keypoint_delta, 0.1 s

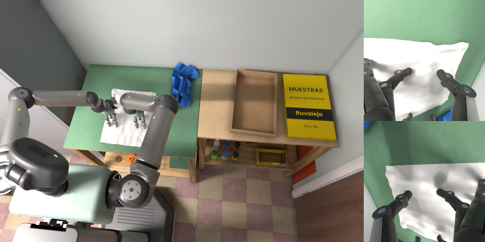R -324 1309 701, 4 91 40, -9 40 -91, 51, tips 0 -35 145, 23 103 129, 0 34 147, -23 103 129. L -496 1309 717, 5 91 40, 9 -41 91, 51, tips 0 35 145, 23 -103 129, 0 -34 147, -23 -103 129. Base. Camera 2150, -6 90 43, 100 6 0

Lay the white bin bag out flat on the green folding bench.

R500502498501496505500501497t500500500i500500501m500500500r500500501 L500503497500496507500501499t500500500i500501500m500500500r500500501 B500500500
